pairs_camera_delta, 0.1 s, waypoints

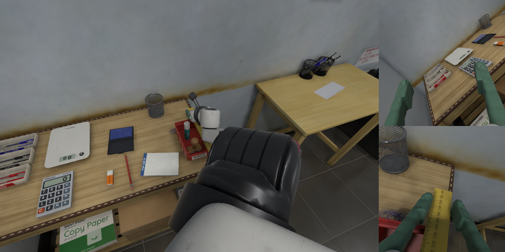R 17 -66 855, -27 -17 95, 94 -24 23, 32. L -554 318 337, -2 -69 72, 94 24 25, 100. Camera 671, 0 -67 -74

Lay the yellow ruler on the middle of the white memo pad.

R: position x=+0 y=-6 z=-6 rotation rx=-0.5 ry=+0.2 rz=-0.3 grip=-9 | L: position x=+0 y=+0 z=+0
